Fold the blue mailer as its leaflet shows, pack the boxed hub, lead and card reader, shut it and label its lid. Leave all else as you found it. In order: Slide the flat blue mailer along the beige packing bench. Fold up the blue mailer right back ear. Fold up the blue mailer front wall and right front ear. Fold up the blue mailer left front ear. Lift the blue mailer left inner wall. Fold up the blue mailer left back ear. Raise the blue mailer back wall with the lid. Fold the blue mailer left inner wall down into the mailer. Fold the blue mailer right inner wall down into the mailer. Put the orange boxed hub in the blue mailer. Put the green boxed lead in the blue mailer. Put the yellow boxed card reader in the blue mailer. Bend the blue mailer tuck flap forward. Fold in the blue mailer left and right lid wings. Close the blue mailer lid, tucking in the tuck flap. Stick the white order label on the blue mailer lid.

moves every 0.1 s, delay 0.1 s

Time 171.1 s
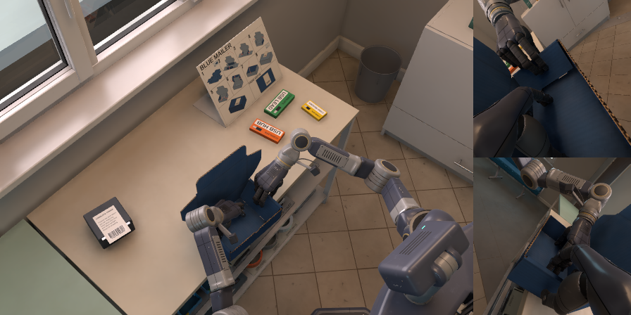C556 R523851449483597484429477433033t515526624i524574625m507574625r490541563l479539557e617832459 L493860429500600503436503424096t515510623i524397625m506396625r490460566l478461559e494834341

R502500503498498502500
hold
Lt498495501
Lm501516502
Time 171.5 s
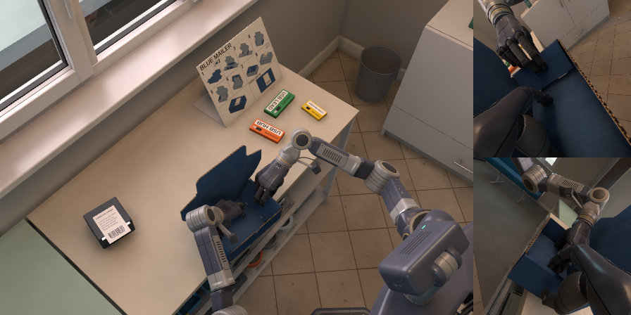C556 R523851449482597482431474432033t515526624i524574625m507574625r490541563l479539557e617833459 L493860429500600503435502424096t515510623i524397625m507397625r490460566l478461559e494834341

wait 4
Lm501515503
hold
hold
hold
Lm500515502
hold
hold
hold
Lm501514502
hold
hold
hold
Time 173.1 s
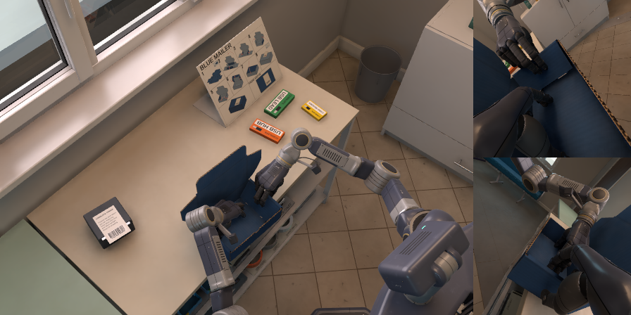C556 R523851449482597482431474432033t515526624i524574625m507574625r490541563l479539557e617833459 L493860429500600503435503424096t515509623i524397625m506397625r490460566l478461559e494834341

hold
Lt499496500
hold
Lm500514502
hold
Lt499496501
Lt500496501
Lm501513502
hold
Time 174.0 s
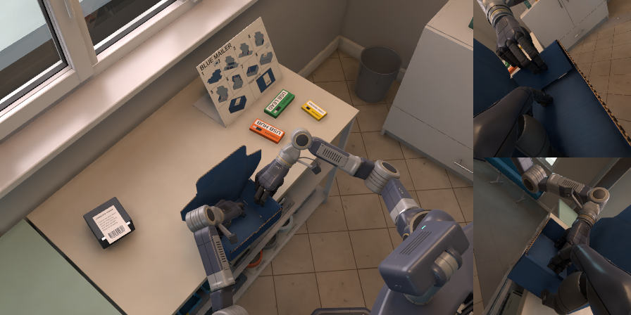C556 R523851449482597482431474432033t515526624i524574625m507574625r490541563l479539557e617833459 L493860429500600503435503424096t514509623i524397625m506397625r490460566l478461559e494834341

hold
Lt500496501
hold
hold
Lm500512503
hold
Lt501497501
hold
Lm501512502
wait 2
